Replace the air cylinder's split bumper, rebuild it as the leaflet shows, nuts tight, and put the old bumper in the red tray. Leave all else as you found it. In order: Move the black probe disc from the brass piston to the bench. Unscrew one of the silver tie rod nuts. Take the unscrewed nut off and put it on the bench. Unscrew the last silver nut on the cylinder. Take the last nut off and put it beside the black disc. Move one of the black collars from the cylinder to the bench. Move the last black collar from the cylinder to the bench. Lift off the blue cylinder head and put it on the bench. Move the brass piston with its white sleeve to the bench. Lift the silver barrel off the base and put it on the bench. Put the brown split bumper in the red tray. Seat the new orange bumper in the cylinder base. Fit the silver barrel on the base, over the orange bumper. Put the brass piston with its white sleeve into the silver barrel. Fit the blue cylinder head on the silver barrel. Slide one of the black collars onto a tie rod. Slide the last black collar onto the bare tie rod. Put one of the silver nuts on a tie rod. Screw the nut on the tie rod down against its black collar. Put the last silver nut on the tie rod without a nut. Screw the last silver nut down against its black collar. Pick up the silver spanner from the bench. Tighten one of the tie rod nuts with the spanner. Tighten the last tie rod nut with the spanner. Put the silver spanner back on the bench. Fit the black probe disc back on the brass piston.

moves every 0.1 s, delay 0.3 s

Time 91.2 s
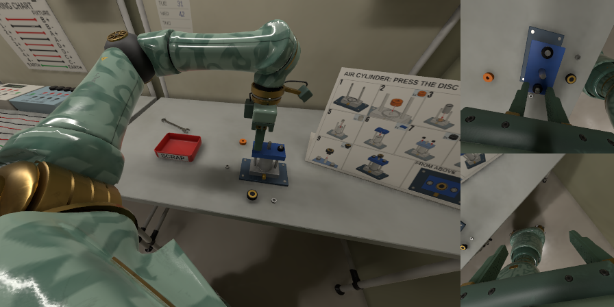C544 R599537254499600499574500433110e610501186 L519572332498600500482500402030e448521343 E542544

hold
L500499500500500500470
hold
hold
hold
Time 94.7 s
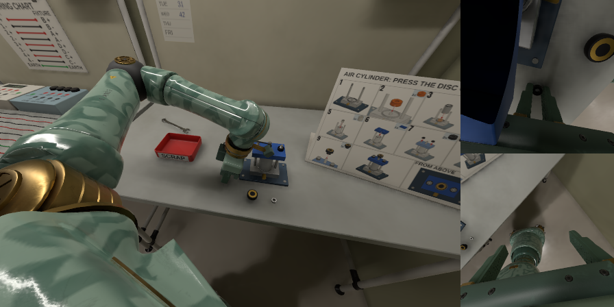C544 R599537254499600499574500433110e610501187 L496599324474596505482500402017e442532344 E542544

L499499499
hold
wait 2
L500499500
hold
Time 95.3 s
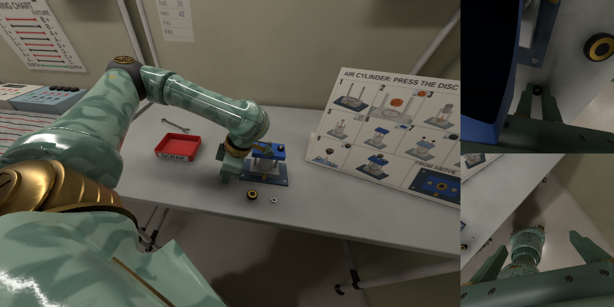C544 R599537254499600499574500433110e610501186 L495599323474596504482499402017e442532344 E542544

hold
L499499500500500500514
hold
hold
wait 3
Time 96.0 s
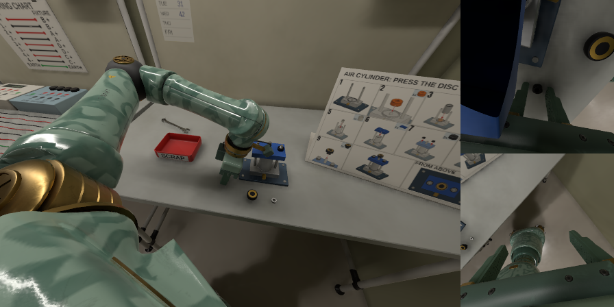C544 R599537254499600499574500433110e610501187 L495599323474596504482499402031e442532344 E542544

L500496499
L500489499
L503476500500500499500
L508462501499500497500
L517453502499500494500
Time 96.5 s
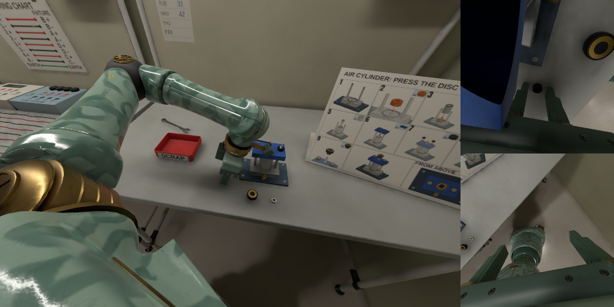C544 R599537254499600499574500433110e610501186 L495597323474596504482499402031e442530344 E542544

L527450503499500491500
L534452503498500489500
L536455504498500488500
L538463505498500490500
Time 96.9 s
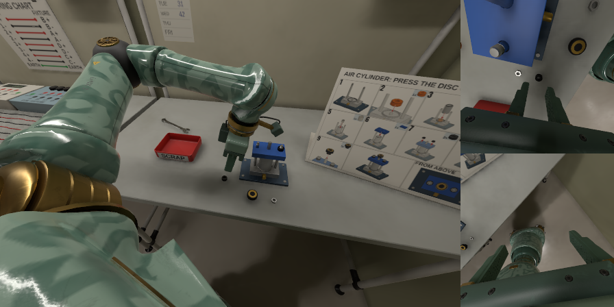C544 R599537254499600499574500433110e610501187 L502579324482598503482500402031e442521342 E542544

L541473505499500492500
L543485506500500495500
L541497506
L535510505500500499500
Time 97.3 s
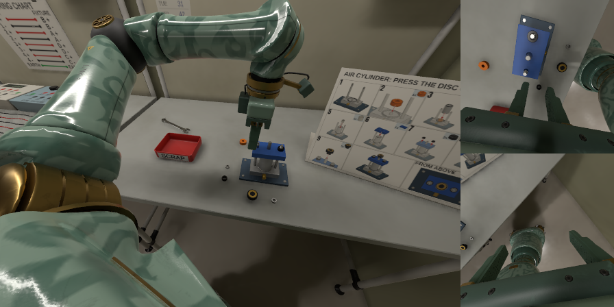C544 R599537254499600499574500433110e610501187 L519563326497600500482500402031e450514341 E542544

L525523504e523518503
L515528502
L506525501
L501516500
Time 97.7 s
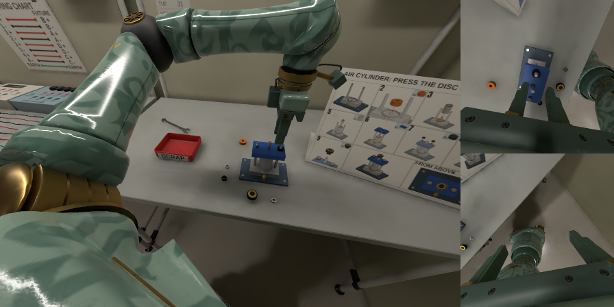C544 R598536254499600499574500433110e609501187 L533566328498600500482500402031e463516341 E542544

hold
hold
hold
L500500500500500500470
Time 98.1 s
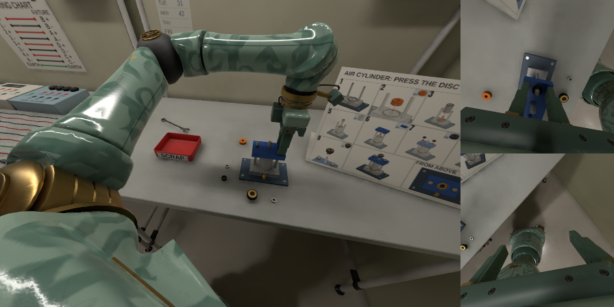C544 R598536254499600499574500433110e610501186 L535573328498600500482500402031e464521342 E542544

hold
hold
hold
hold
hold
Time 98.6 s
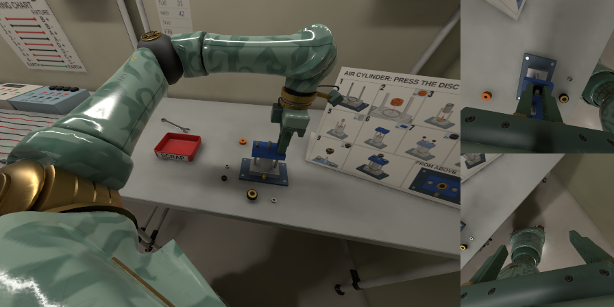C544 R598536254499600499574500433110e609501186 L535573329499600500482500402017e464521342 E542544

L499492500
L499484499
L500473498
L502468497
L509481491
L515502485
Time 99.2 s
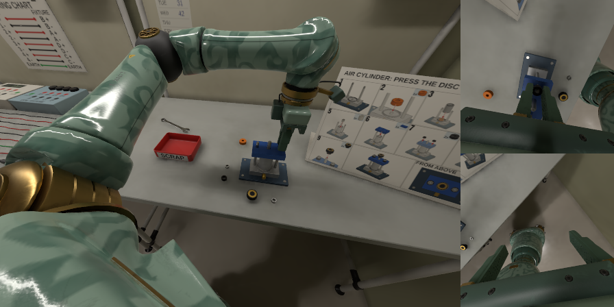C544 R598536254499600499574500433110e609501186 L535568328499600500482500402017e464517341 E542544

L519522482
L519535481
L520544479
L522548478
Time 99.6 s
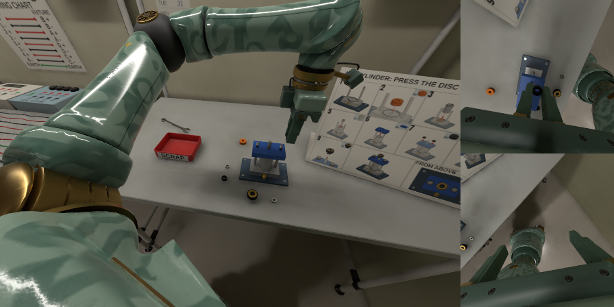C544 R598536254499600499574500433110e609501187 L539564324498600501482500402017e471515339 E542544

L522547478
L519544480
L514532485
L509520491
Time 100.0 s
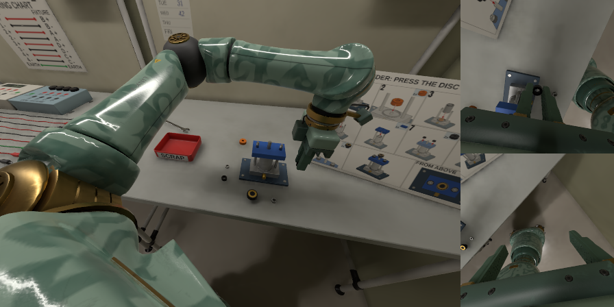C544 R598536254499600499574500433110e609501186 L548583315498600500482500402017e482526338 E542544

L504509496
hold
hold
L499504499
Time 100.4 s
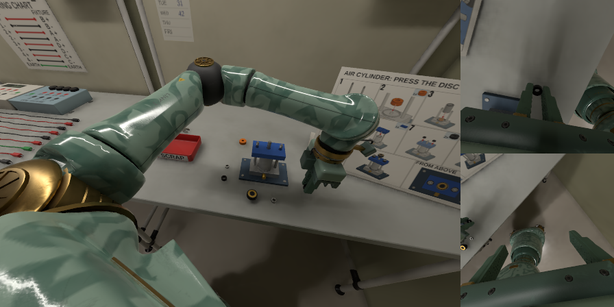C544 R598536254499600499574500433110e609501186 L554595310498600500482500402017e487532336 E542544

L499508499
L500510500
L500509500
L499506499
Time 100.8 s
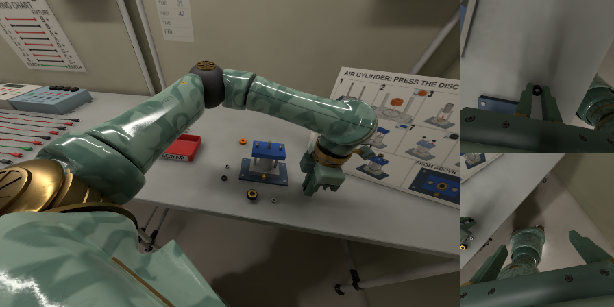C544 R598536254499600499574500433110e609501186 L554597310499600500482500402017e487533336 E542544

hold
hold
hold
L500501500500500500540
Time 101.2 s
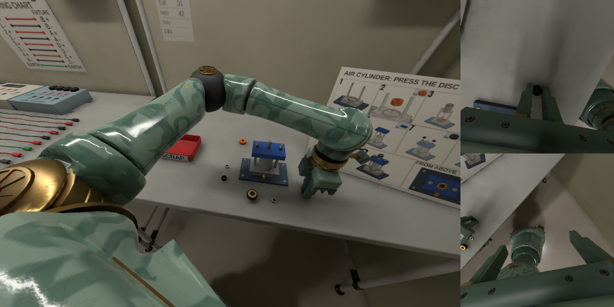C544 R598536254499600499574500433110e609501186 L554599310499600500482500402017e488535336 E542544

L500501500500500500540
L500500500500500500540
L499500500500500500514
hold
hold
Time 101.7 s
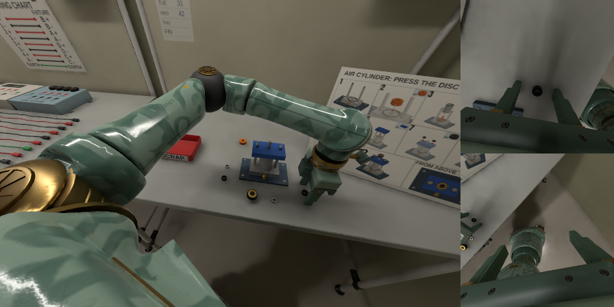C544 R598536254499600499574500433110e609501186 L554600310499600500482500402057e488535336 E542544

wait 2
L498496500
L496490502
L492478506
L487465509
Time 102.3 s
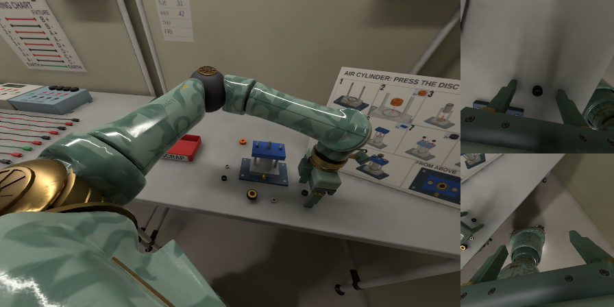C544 R598536254499600499574500433110e609501186 L554599310499600500482500402070e487535337 E542544

L483456512
L480450514
L480450514
L481456513
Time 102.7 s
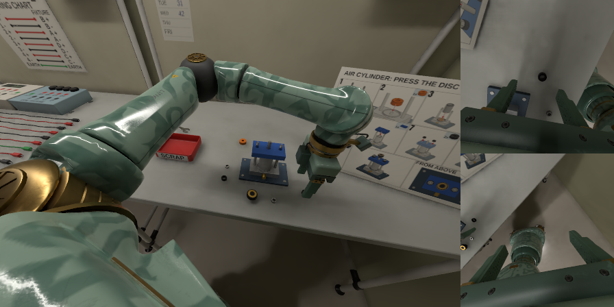C544 R598536254499600499574500433110e609501186 L549586314499600500482500402070e481526338 E542544

L479465515
L475476518
L471488520
L471499521
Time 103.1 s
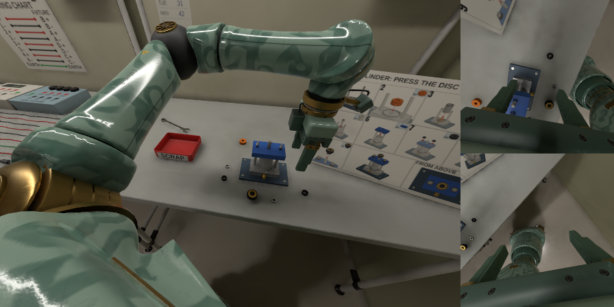C544 R598536254499600499574500433110e609501186 L540568320499600500482500402070e471516339 E542544

L476511518
L484523512
L491526506
L496522502
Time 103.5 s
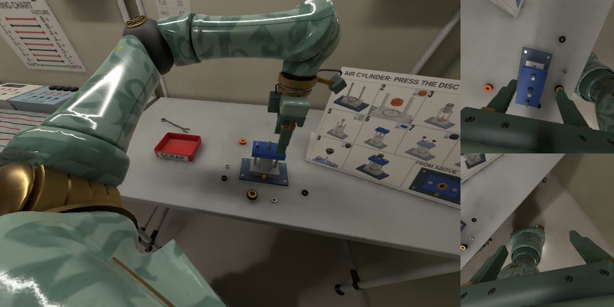C544 R598536254499600499574500433110e610501186 L529567328499600500482500402070e458517341 E542544

L499514500e498512503
hold
hold
hold
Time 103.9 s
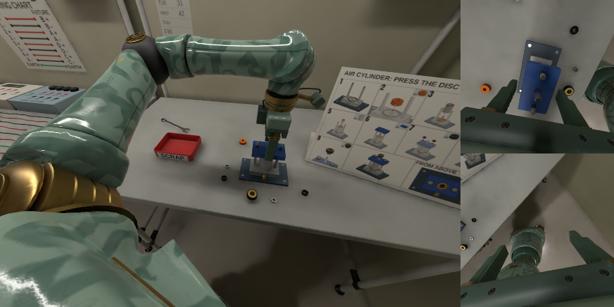C544 R598536254499600499574500433110e610501186 L527576330499600500482500402070e456523343 E542544

hold
L500500499500500500460
L499500499500500500460
L499500500500500500460
L500499500500500500490
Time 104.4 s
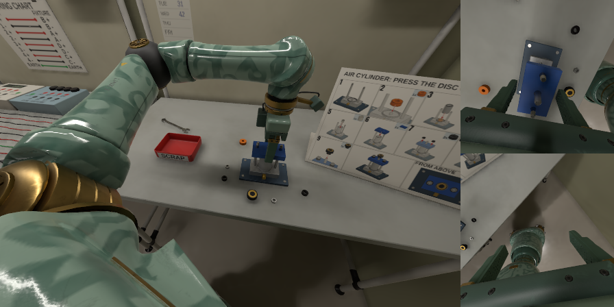C544 R599537254499600499574500433110e610501187 L527577330499600500482500402070e456524343 E542544

L500499500500500500490
L500499500501500500490
hold
hold
hold
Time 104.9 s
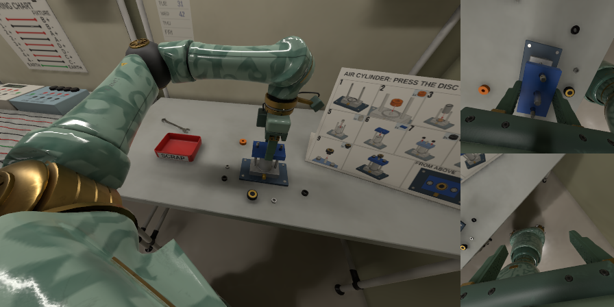C544 R599537254499600499574500433110e610501186 L527577330499600500482500402054e456524343 E542544

hold
L499492499
L499483499
L500469500
L500460501
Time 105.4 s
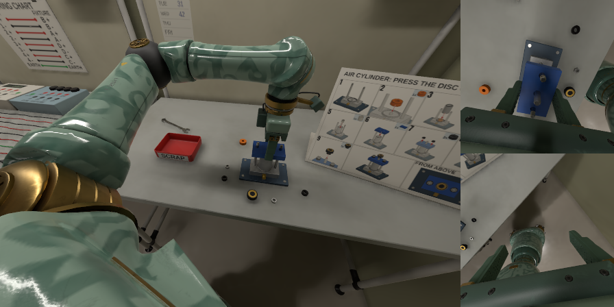C544 R599537254499600499574500433110e610501186 L527576330499600501482500402054e456523343 E542544

L501460506
L503467513
L506480524
L508492532
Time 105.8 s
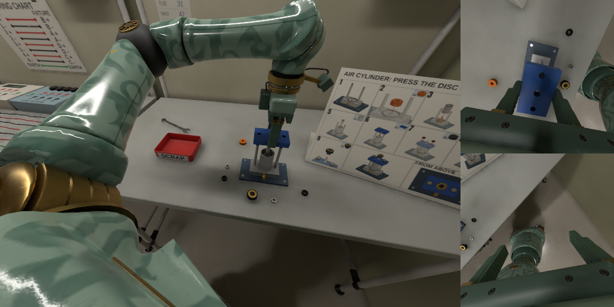C544 R599537254499600499574500433110e610501187 L527561332499600501482501402054e457515341 E542544

L508506535
L508517533500500499500
L507529528
L506539524
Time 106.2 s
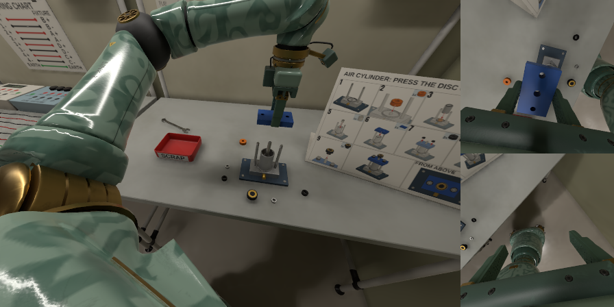C544 R599537254499600499574500433110e610501186 L531557344498600500482500402054e460515340 E542544

L505547522
L505552523501500500500
L505552522
L505547520
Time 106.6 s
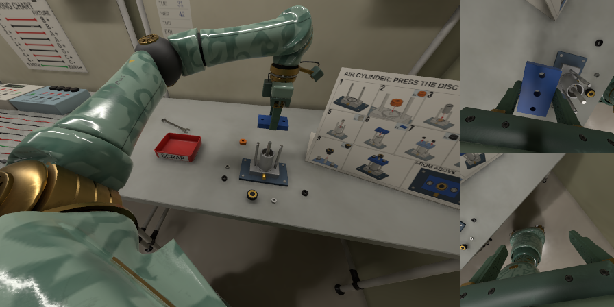C544 R599537254499600499574500433110e610501186 L533570353499600500482499402054e462522342 E542544

L503535514
L501522509
L500510504
hold
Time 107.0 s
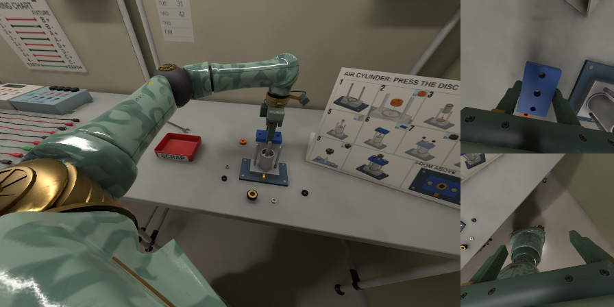C544 R599537254499600499574500433110e610501186 L536592363498600500482499402054e466537344 E542544

hold
L500499499
L500500499
L500504499
L500507499
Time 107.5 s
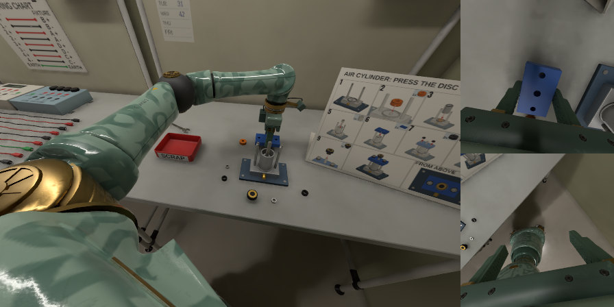C544 R599537254499600499574500433110e610501186 L536595364499600500482500402054e467539344 E542544

L500509499
L500508500
L500505500
hold
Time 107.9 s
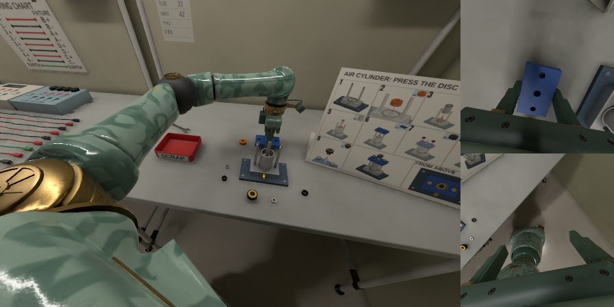C544 R599537254499600499574500433110e610501186 L536598364499600500482500402054e467541344 E542544

hold
hold
L500499500
hold
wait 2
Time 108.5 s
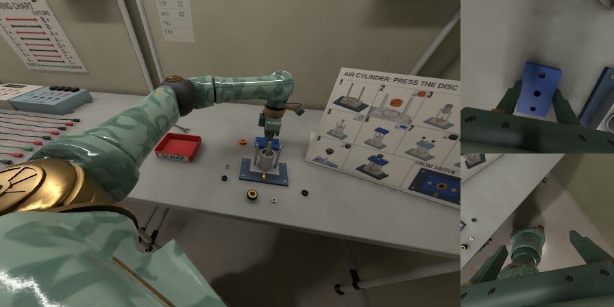C544 R599537254499600499574500433110e610501186 L536599364499600500482500402054e467542344 E542544

L499500499500500500512
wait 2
L500499500
hold
L500494499
L499487498
L498476493
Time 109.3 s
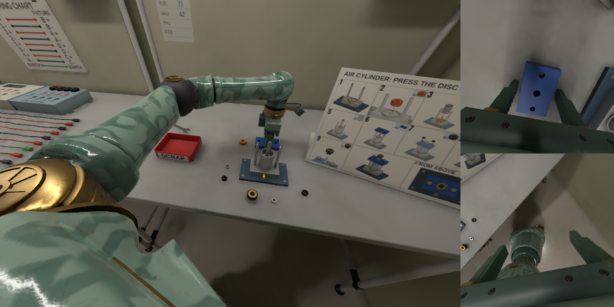C544 R599537254499600499574500433110e610501187 L536599364499600500482500402066e467542344 E542544

L496464486
L495454479
L493449475
L493450473
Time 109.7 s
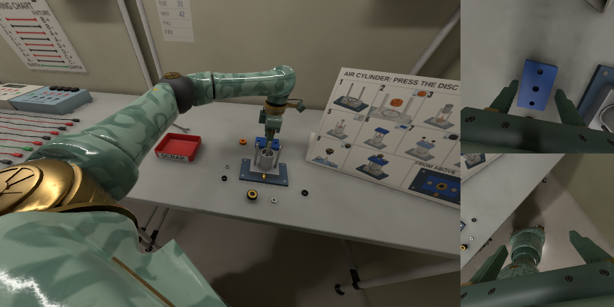C544 R599537254499600499574500433110e610501186 L536592362499600500482500402066e465536344 E542544

L493453473
L492463470
L490473466
L490487464
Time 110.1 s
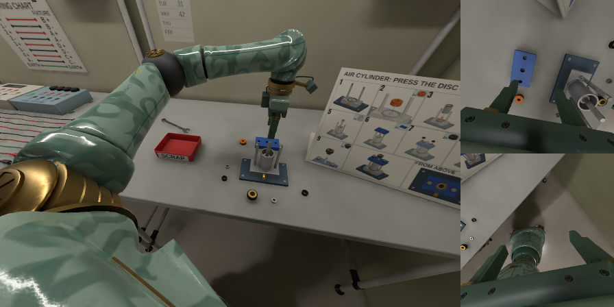C544 R599537254499600499574500433110e610501187 L533572352499600501482501402066e462524343 E542544

L490498463
L492512469
L494524479
L496528488
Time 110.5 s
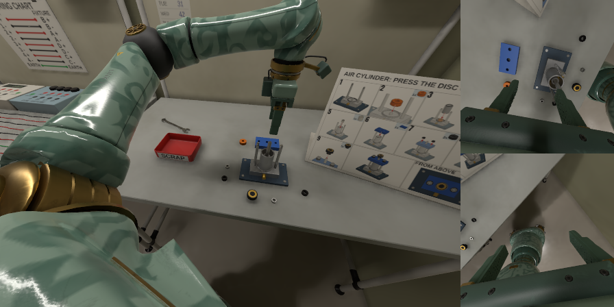C544 R599537254499600499574500433110e610501187 L529562338499600501482501402066e458518342 E542544

L498523495
L500513499
hold
hold
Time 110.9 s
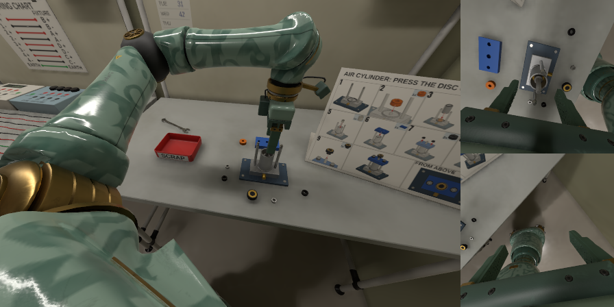C544 R599537254499600499574500433110e610501186 L527572330499600501482500402066e456522343 E542544

L499499499500500500460
L499500499500500500460
L499500499500500500460
L500499500500500500474
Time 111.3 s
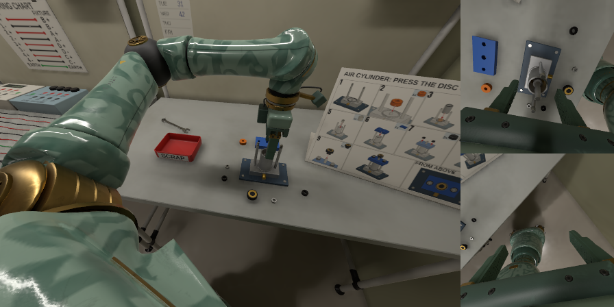C544 R599537254499600499574500433110e610501187 L527574330499600500482500402066e457523343 E542544

L500499500
hold
hold
hold
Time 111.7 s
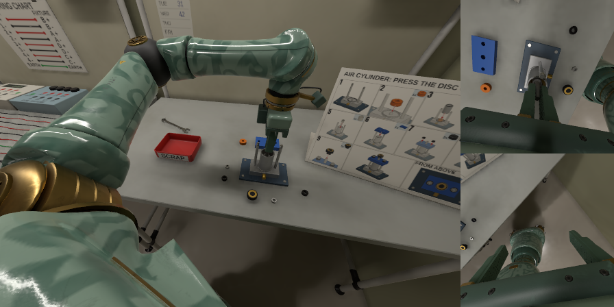C544 R599537254499600499574500433110e610501186 L527574330498600500482500402009e457523343 E542544

L499491499
L499481499
L500465499
L500453500
L497451501
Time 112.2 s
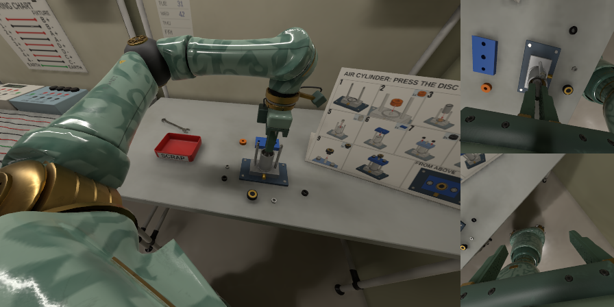C544 R599537254499600499574500433110e610501186 L527572330499600500482500402009e456521342 E542544

L493457502
L483468507
L473479512
L465493516
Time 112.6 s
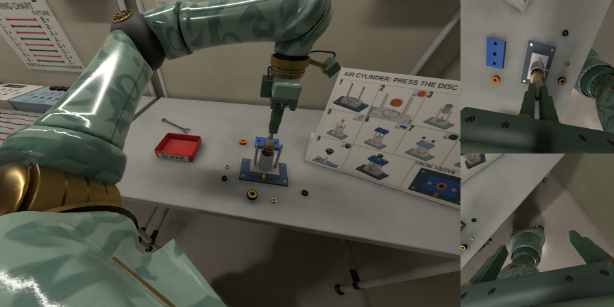C544 R599537254499600499574500433110e610501187 L526554331498600500482500402009e456510339 E542544

L463506517500500500500
L465520516
L469531514
L472541513
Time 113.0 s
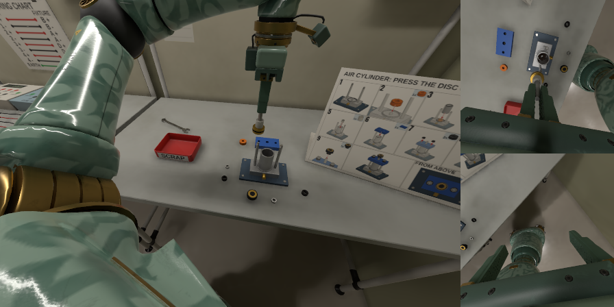C544 R599537254499600499574500433110e610501187 L515547336499600500482500402009e443510339 E542544

L473547512
L473549512
L475546511
L481534508
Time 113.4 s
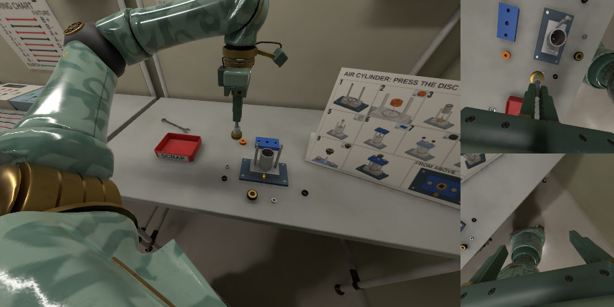C544 R599537254499600499574500433110e610501186 L502562342499600500482500402009e430523340 E542544

L489520504
L495508501
hold
hold
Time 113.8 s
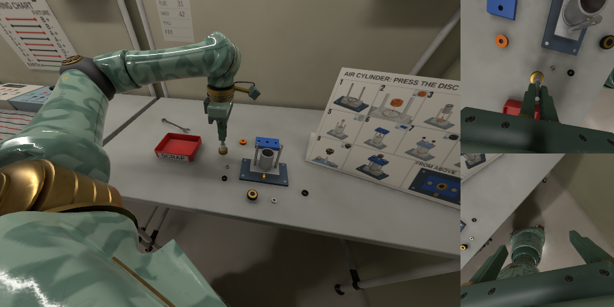C544 R599537254499600499574500433110e610501186 L493579346499600500482500402009e421532338 E542544

hold
L500504500
L500508500
L500509499
L499508499
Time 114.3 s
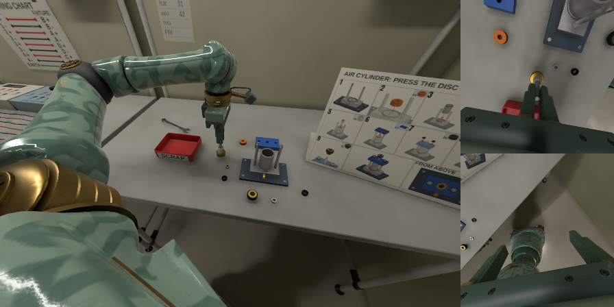C544 R599537254499600499574500433110e610501186 L492580347499600500482500402009e421533338 E542544

hold
hold
L500500500
hold
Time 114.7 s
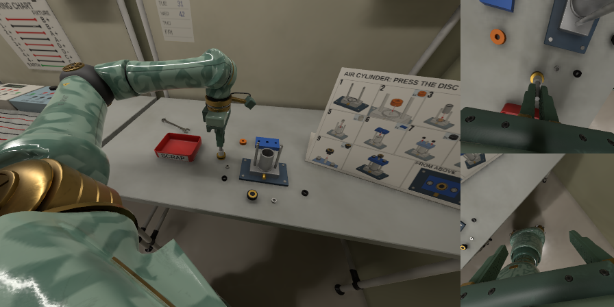C544 R599537254499600499574500433110e610501186 L492584347499600500482500402009e421534338 E542544

L500500500501500500540
L500500500501500500540
L500500500500500500528
hold
hold
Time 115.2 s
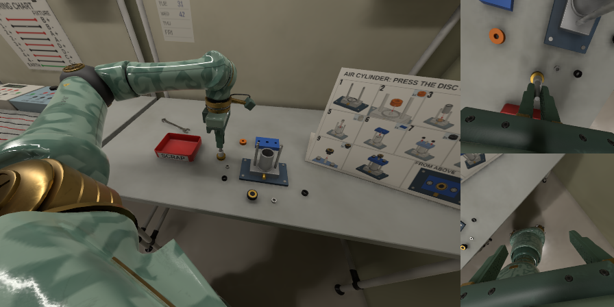C544 R599537254499600499574500433110e610501187 L492585347499600501482500402045e421534338 E542544

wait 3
L501499499
L506496496
L514492492
L528486486
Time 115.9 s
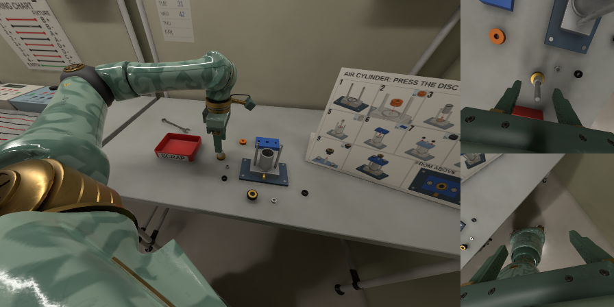C544 R599537254499600499574500433110e610501187 L492585347499600500482500402056e421534338 E542544

L540481481
L547477478
L549477476
L545483478
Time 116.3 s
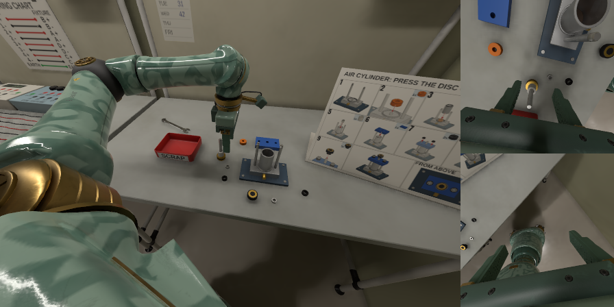C544 R599537254499600499574500433110e610501187 L503579342498600501482500402056e432530342 E542544

L538492481
L528510487
L518526491
L508529496
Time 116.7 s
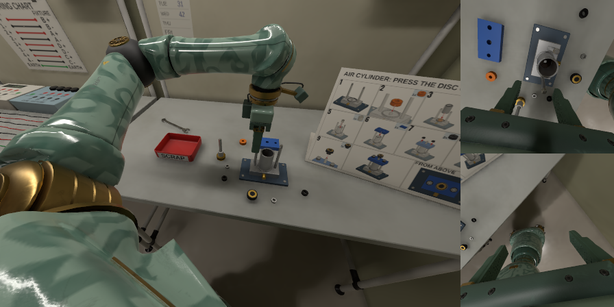C544 R599537254499600499574500433110e610501187 L520573333498600501482500402056e447523343 E542544

L502522499
L499511500
hold
hold
